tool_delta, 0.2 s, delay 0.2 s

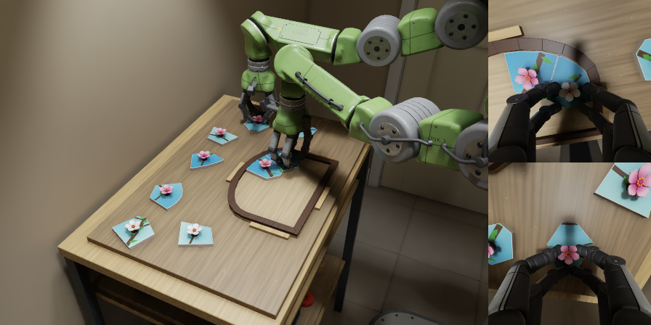R 31 688 1132, 0 100 -1, -97 0 26, 15, tips 19 -16 146, 18 15 146, -18 7 142, -18 -7 143. L 104 682 926, 1 100 2, 64 -2 77, 34, tips 18 27 147, 18 -22 145, -18 -20 145, -18 21 146. Base. Camera 1566, -1 60 80, 100 2 0

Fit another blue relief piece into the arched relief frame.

R501500468499500499485t500508497i500488496m500498500r500501499 L500499475500500499502t500497500i500497502m500496502r500503500 B500500500
